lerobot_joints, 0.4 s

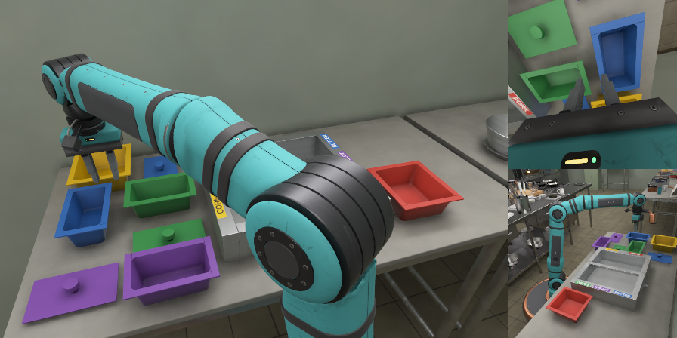R joints -30 6 86 -1 88 32, 631 325 148, 0 -1 -100, 4 100 -1, 32. Camera -59 189 585, 79 -25 -57, -31 -95 -1
{"j1.pos": -29.9, "j2.pos": 5.8, "j3.pos": 86.1, "j4.pos": -0.5, "j5.pos": 88.1, "j6.pos": 31.9, "grip.pos": 29}

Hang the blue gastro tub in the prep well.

{"j1.pos": -34.2, "j2.pos": 9.6, "j3.pos": 85.4, "j4.pos": -0.1, "j5.pos": 84.8, "j6.pos": 36.3, "grip.pos": 29}
